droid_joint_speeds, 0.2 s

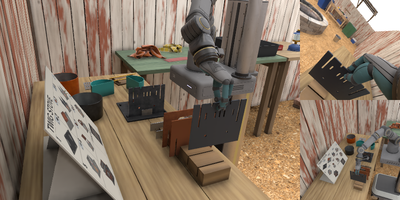R joints -52 39 2 74 46 35 -68, 335 534 232, 0 18 -98, 0 98 18, 0, tips 12 33 104, 17 42 105, 2 43 105. Torso joints 589. Base. Camera 717 997 497, -34 -85 -41, -93 36 3

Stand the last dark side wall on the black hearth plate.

[-0.05, -0.10, -0.07, -0.13, -0.15, 0.19, 0.23, 0.99, 0.000, 0.000, 0.000, 0.000, 0.000, 0.000, 0.000, 0.000, 0.000, 0.000, 0.000, 0.000, 0.00]
